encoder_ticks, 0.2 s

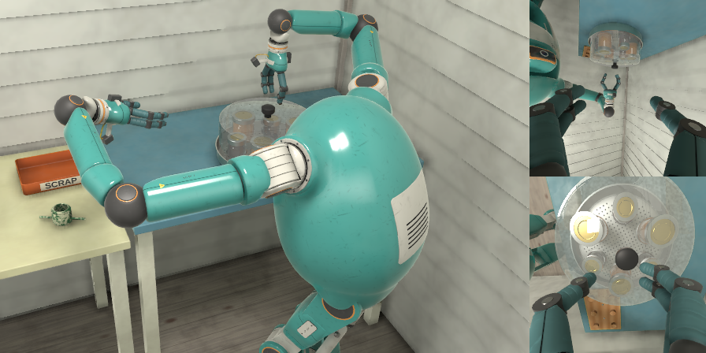R joints 101 85 -58 124 110 -98 94, 381 -245 234, 2 0 -100, 88 -47 1, 60, tips 0 -39 145, 12 38 147, -12 38 147. L joints 64 78 -26 90 -30 80 24, 468 210 319, -10 -93 -35, 99 -10 0, 91, tips 0 55 146, 12 -53 147, -12 -53 147. Torso joints 445. Base. Camera -568 1186 1058, 47 -69 -55, -81 -59 5
3193,3015,1392,3457,3304,931,3112,60,0,-39,145,12,38,147,-12,38,147,2780,2936,1757,3068,1707,2964,2321,91,0,55,146,12,-53,147,-12,-53,147,445,0,0,2048

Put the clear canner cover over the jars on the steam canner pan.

3206,3028,1404,3469,3330,918,3122,61,0,-39,145,12,39,147,-12,39,147,2780,2936,1757,3068,1707,2964,2321,92,0,55,146,12,-53,147,-12,-53,147,445,0,0,2048
